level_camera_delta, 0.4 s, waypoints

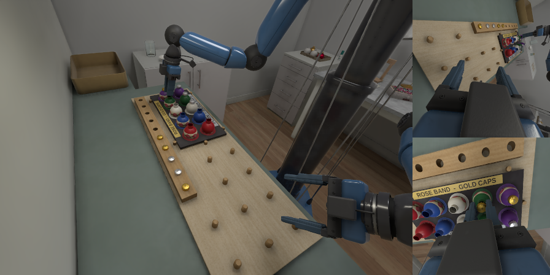R -140 409 760, -15 98 -8, -47 0 88, 23. L 202 345 209, -63 58 51, 13 -57 81, 75. Base. Camera 511, 4 66 75, 100 -7 0

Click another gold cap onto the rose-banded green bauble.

R500515500500500500477 L500500500 B500500500
